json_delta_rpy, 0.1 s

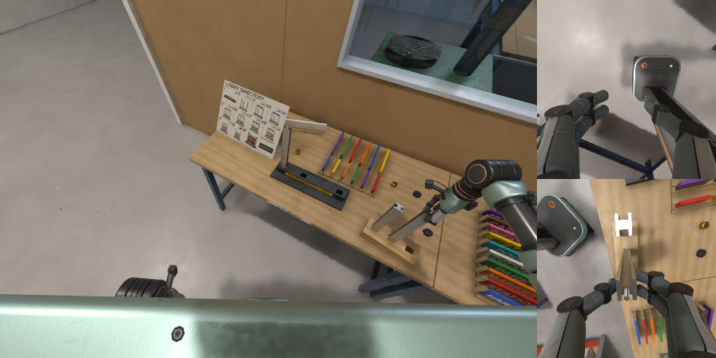R 418 -518 299, 0 0 -100, 80 -60 0, 18, tips 0 -18 145, 12 17 147, -12 17 146. L 152 251 241, 0 3 -100, -4 -100 -3, 49, tips 0 34 146, 12 -32 146, -12 -32 146. Base. Camera 122 -1 942, 55 1 -83, 2 -100 0

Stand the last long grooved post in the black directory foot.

{"right": {"position": {"x": 0.0, "y": -0.3, "z": 2.9}, "grip": 0.02}}
